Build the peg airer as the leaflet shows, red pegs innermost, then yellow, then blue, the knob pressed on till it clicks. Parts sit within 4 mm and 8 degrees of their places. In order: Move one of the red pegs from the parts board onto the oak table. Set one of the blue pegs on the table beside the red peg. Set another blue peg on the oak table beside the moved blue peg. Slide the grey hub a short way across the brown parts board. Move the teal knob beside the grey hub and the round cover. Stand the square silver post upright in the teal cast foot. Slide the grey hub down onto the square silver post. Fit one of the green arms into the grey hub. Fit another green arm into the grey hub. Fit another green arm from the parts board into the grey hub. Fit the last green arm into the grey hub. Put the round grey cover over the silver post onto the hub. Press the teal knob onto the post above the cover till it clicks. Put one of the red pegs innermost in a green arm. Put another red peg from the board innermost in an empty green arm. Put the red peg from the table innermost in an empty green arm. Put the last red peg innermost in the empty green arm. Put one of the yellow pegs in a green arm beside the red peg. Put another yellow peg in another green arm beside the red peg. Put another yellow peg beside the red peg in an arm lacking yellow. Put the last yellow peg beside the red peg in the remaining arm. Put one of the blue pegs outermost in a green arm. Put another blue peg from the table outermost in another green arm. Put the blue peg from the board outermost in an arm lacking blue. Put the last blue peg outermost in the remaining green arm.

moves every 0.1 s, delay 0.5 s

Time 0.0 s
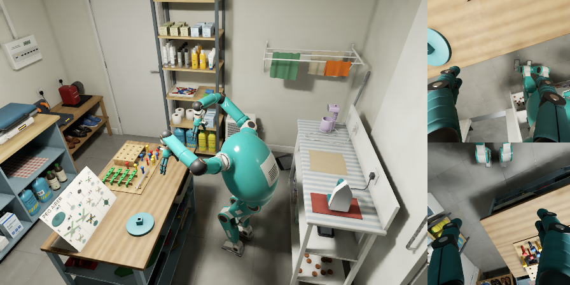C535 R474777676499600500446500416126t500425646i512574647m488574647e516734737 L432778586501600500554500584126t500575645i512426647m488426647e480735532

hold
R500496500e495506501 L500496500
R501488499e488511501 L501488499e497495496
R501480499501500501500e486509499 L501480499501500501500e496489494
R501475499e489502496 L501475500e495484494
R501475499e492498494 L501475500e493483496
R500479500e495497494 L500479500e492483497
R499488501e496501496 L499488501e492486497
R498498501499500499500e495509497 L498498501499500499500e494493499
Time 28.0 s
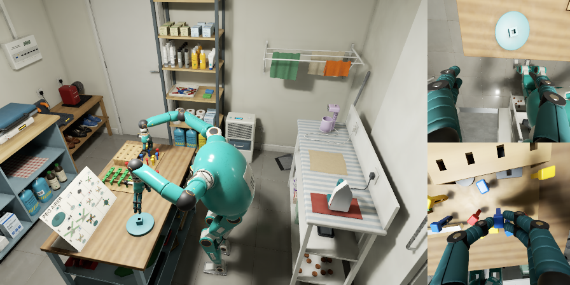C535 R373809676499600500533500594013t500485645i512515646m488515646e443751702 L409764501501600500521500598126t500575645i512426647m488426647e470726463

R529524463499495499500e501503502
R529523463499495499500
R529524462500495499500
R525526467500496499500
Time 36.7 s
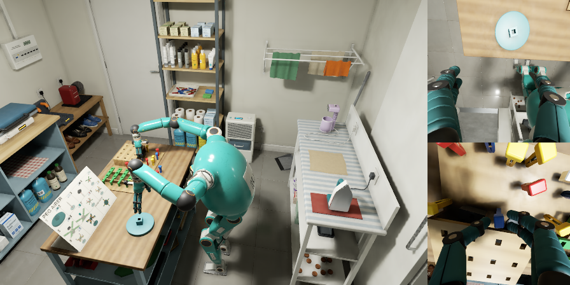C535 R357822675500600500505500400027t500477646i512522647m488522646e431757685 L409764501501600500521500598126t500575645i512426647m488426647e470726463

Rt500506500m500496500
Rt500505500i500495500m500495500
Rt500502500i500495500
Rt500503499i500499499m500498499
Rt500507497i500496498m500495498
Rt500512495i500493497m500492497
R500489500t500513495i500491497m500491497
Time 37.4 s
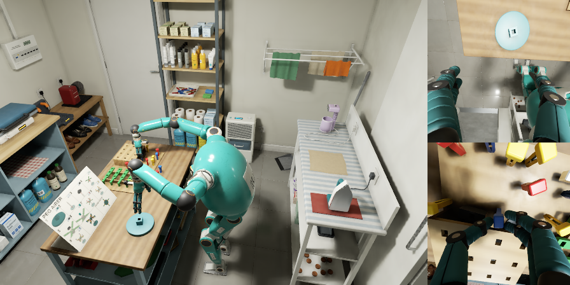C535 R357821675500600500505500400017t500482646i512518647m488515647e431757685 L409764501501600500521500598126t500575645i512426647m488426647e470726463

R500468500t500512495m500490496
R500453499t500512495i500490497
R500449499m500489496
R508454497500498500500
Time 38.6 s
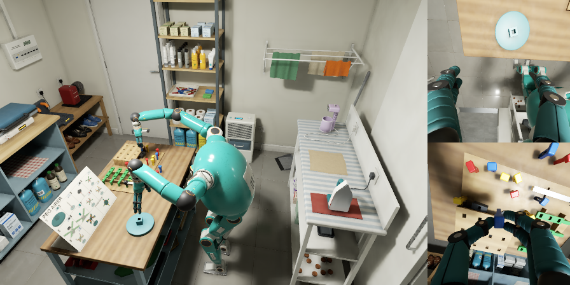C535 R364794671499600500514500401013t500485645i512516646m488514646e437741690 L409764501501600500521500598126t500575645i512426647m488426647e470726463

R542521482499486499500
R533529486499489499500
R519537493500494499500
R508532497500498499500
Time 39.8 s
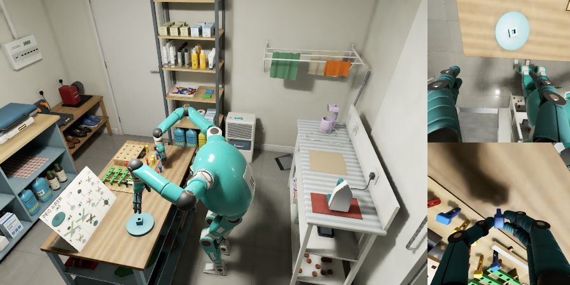C535 R402817655500600501554501416013t500485645i512516646m488514646e452744708 L409764501501600500521500598126t500575645i512426647m488426647e470726463

R500505500499494499500
R500506500500494499500
R500505500500495499500
R500508501
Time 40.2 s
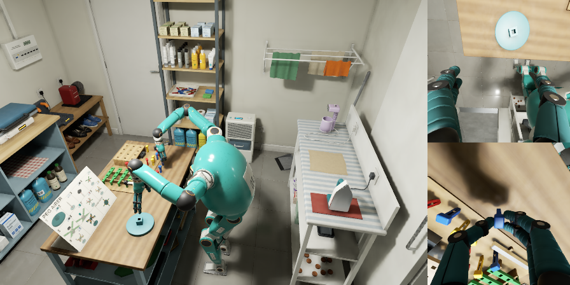C535 R402817655500600501554501416013t500485645i512516646m488514646e452744708 L409764501501600500521500598126t500575645i512426647m488426647e470726463

R500510500
R500510500
R500508500
R500505500
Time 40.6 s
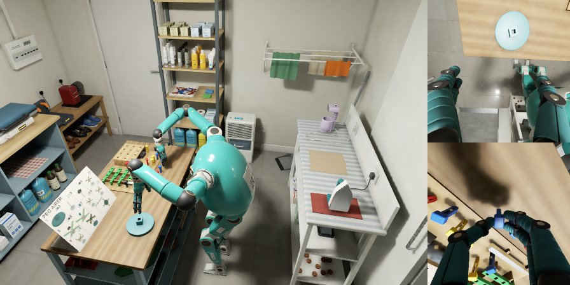C535 R402819655501600500560499420013t500485645i512516646m488514646e451745708 L409764501501600500521500598126t500575645i512426647m488426647e470726463

hold
hold
R500501500
hold
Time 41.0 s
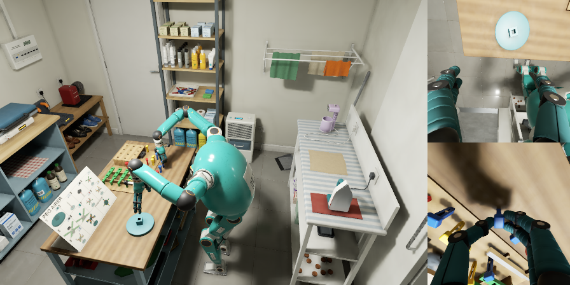C535 R402823655502600500561499421013t500485645i512516646m488514646e450747708 L409764501501600500521500598126t500575645i512426647m488426647e470726463

R500502500
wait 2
Rt500509497i500492497m500492497
Rt500503499i500497499m500497499
Rt500499500i500501500m500501500
Rt500498500i500502500m500502500
Rt500497500i500504500m500503500
Rt500496500i500504500m500504500
Rt500491500i500508500m500509500
Ri500505500
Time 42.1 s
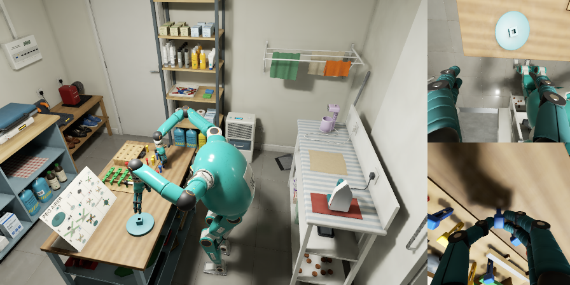C535 R402824655502600500561499421013t500485645i512516646m488514647e450748708 L409764501501600500521500598126t500575645i512426647m488426647e470726463

hold
Rt500498500i500501500
hold
R500499500
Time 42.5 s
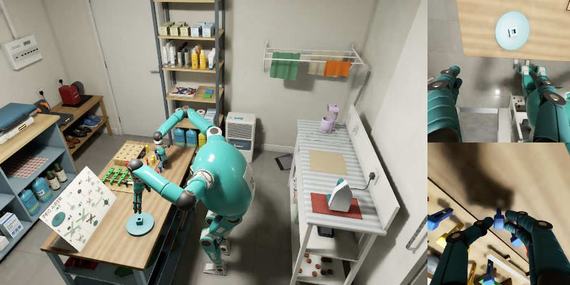C535 R402824655502600500561499421020t500482645i512520646m488517647e450748708 L409764501501600500521500598126t500575645i512426647m488426647e470726463

hold
hold
R500496500
R500478500
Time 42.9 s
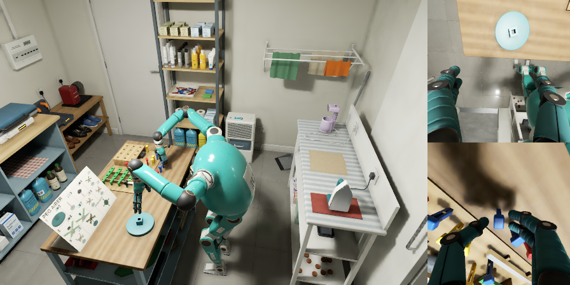C535 R402824655502600500561499421034t500474646i512525647m488525647e450748708 L409764501501600500521500598126t500575645i512426647m488426647e470726463

R499459501500499500500
R495453504502492501500
R490461507503484502500
R484481510504476504500
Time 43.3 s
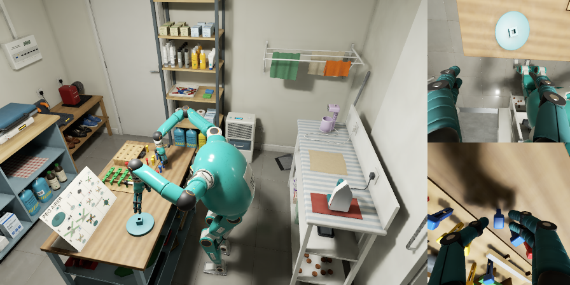C535 R402824655502600500561499421034t500474646i512525647m488525647e450748708 L409764501501600500521500598126t500575645i512426647m488426647e470726463

R480498513505471506500e499499499
R479507515506469506500e499501499
R478508515505468506500
R478508515505467506500
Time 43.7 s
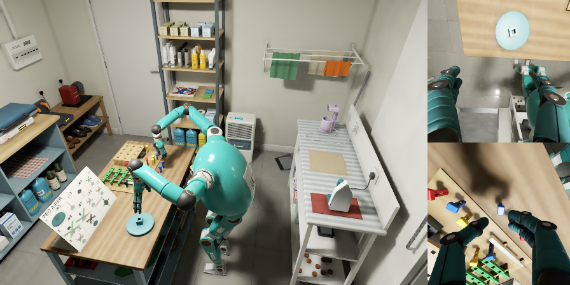C535 R401808656500600502568501426034t500474646i512525647m488525647e452742708 L409764501501600500521500598126t500575645i512426647m488426647e470726463

R479510516506467506500
R479509516506468507500
R479509515505468507500
R479508515505468506500
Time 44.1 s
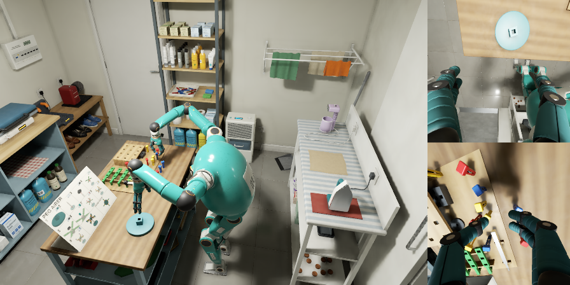C535 R392806662491599508591512461034t500474646i512525647m488525647e452741708 L409764501501600500521500598126t500575645i512426647m488426647e470726463

R479508515505467506500
R479509516505467507500e506505506
R479509516505468507500e506506506
R479508516506467507500
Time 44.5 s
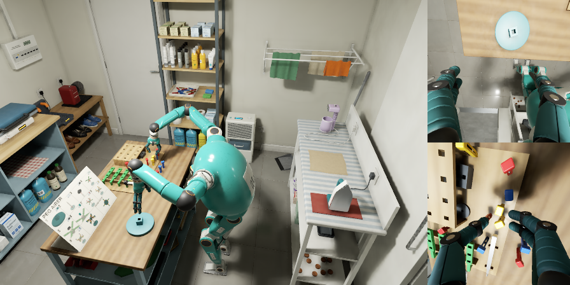C535 R383810669478597508597522509034t500474646i512525647m488525647e453744710 L409764501501600500521500598126t500575645i512426647m488426647e470726463

R479509515506467506500
R478508516505468506500
R479508515505470506500
R488505509503481504500
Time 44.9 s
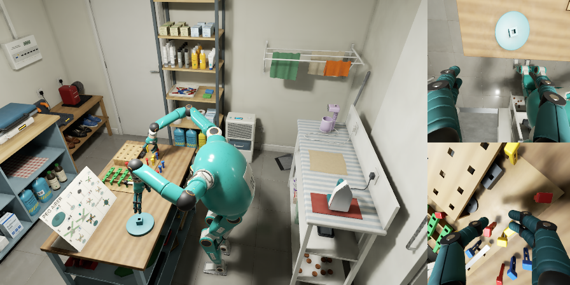C535 R373814675466594502579527555034t500474646i512525647m488525647e456747712 L409764501501600500521500598126t500575645i512426647m488426647e470726463

R496501502501493502500
hold
hold
hold
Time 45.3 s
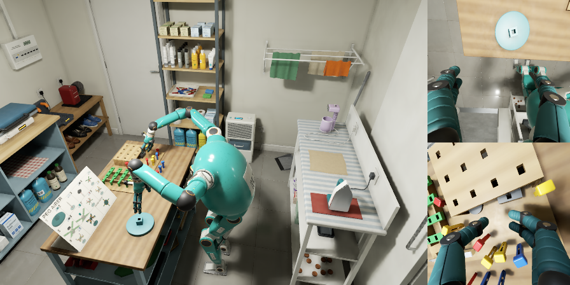C535 R364817682459591492542526587034t500474646i512525647m488525647e456752714 L409764501501600500521500598126t500575645i512426647m488426647e470726463

hold
hold
R494513499t500502500i500499500m500498500
R489524497t500507498i500495499m500495499
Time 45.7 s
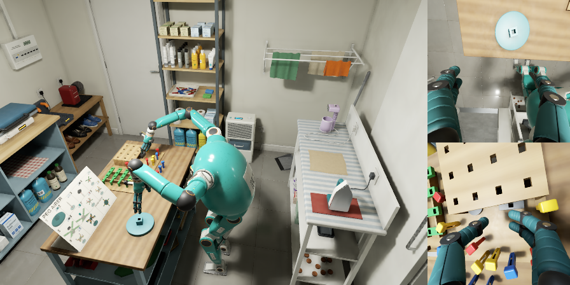C535 R362818683458590489532526591034t500474646i512525647m488525647e456754714 L409764501501600500521500598126t500575645i512426647m488426647e470726463

R489526497t500503500i500498500m500498500
R493517499t500507498i500494499m500494499
R497509500t500501500i500499500m500498500
R500503500t500498501i500501501m500500501
Rm500502500
Ri500504502
